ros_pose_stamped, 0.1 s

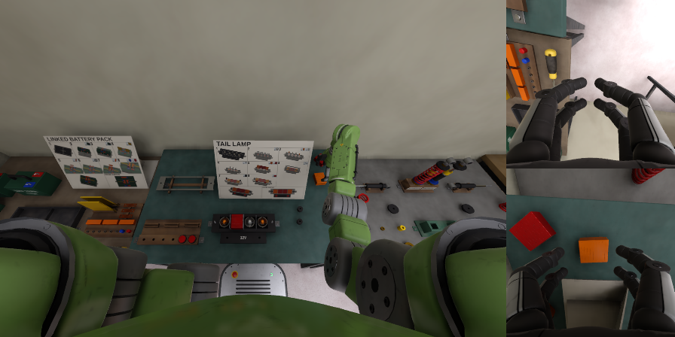R 568 -350 79, -1 -1 -100, -100 -8 1, 76, tips 18 -46 147, 18 46 147, -18 46 147, -18 -46 147. L 93 589 123, 0 15 -99, -99 -14 -2, 10, tips 18 13 146, 18 -13 146, -18 -13 146, -18 13 146. Base. Head 0 57. Camera 113 3 814, 54 0 -84, 0 -100 0
right_pose: {position: {x: 0.5677, y: -0.3503, z: 0.0785}, orientation: {x: 0.733, y: -0.680, z: -0.001, w: 0.008}}
right_gripper: {position: 0.0762}
right_thumb: {thumb_x: 0.0180, thumb_y: -0.0465, thumb_z: 0.1466}
right_index: {index_x: 0.0184, index_y: 0.0457, index_z: 0.1466}
right_middle: {middle_x: -0.0184, middle_y: 0.0458, middle_z: 0.1466}
right_ring: {ring_x: -0.0184, ring_y: -0.0462, ring_z: 0.1467}
left_pose: {position: {x: 0.0931, y: 0.5890, z: 0.1233}, orientation: {x: -0.754, y: 0.653, z: 0.049, w: 0.056}}
left_gripper: {position: 0.0105}
left_thumb: {thumb_x: 0.0184, thumb_y: 0.0130, thumb_z: 0.1460}
left_index: {index_x: 0.0184, index_y: -0.0134, index_z: 0.1464}
left_middle: {middle_x: -0.0184, middle_y: -0.0132, middle_z: 0.1461}
left_ring: {ring_x: -0.0184, ring_y: 0.0132, ring_z: 0.1464}
base: {forward: 0.0000, left: 0.0000, turn_left: 0.000}
head: {pan: -0.001, tilt: 0.993}

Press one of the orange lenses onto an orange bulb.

right_pose: {position: {x: 0.5637, y: -0.3516, z: 0.0806}, orientation: {x: 0.733, y: -0.680, z: 0.001, w: 0.006}}
right_gripper: {position: 0.0764}
right_index: {index_x: 0.0184, index_y: 0.0463, index_z: 0.1466}
right_middle: {middle_x: -0.0184, middle_y: 0.0463, middle_z: 0.1468}
right_ring: {ring_x: -0.0184, ring_y: -0.0464, ring_z: 0.1465}
left_pose: {position: {x: 0.0888, y: 0.5878, z: 0.1244}, orientation: {x: -0.754, y: 0.653, z: 0.047, w: 0.059}}
left_gripper: {position: 0.0104}
left_thumb: {thumb_x: 0.0184, thumb_y: 0.0131, thumb_z: 0.1460}
left_index: {index_x: 0.0184, index_y: -0.0135, index_z: 0.1464}
left_middle: {middle_x: -0.0184, middle_y: -0.0127, middle_z: 0.1460}
left_ring: {ring_x: -0.0184, ring_y: 0.0134, ring_z: 0.1461}
base: {forward: -0.0009, left: 0.0001, turn_left: 0.000}
head: {pan: 0.000, tilt: 0.991}
